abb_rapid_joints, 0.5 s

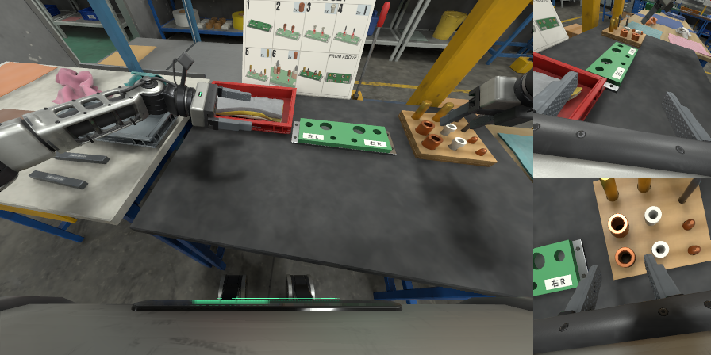R joints 103 87 -98 106 -102 70 32, 460 -458 937, 47 -8 -88, -17 -98 0, 56. L joints 68 46 -78 87 -27 46 -86, 503 51 938, 7 -98 -21, -100 -7 0, 110. Torso joints 341. Base. Head 0 55. Camera 112 0 1203, 57 0 -82, 0 -100 0
T_ROB_R: MoveAbsJ [102.6,86.9,-98.2,106.3,-102.2,69.6,31.6], vmax, fine, tool0;
T_ROB_R: g_MoveTo 56.0;
T_ROB_L: MoveAbsJ [67.7,45.9,-78.3,86.6,-26.7,45.8,-85.9], vmax, fine, tool0;
T_ROB_L: g_MoveTo 110.0;
Set_torso [340.7];
Set_base [0.0,0.0,0.0];
Set_head [0.1,54.9];

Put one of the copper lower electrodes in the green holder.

T_ROB_R: MoveAbsJ [96.3,85.0,-101.4,103.8,-105.6,60.6,33.5], vmax, fine, tool0;
T_ROB_R: g_MoveTo 48.0;
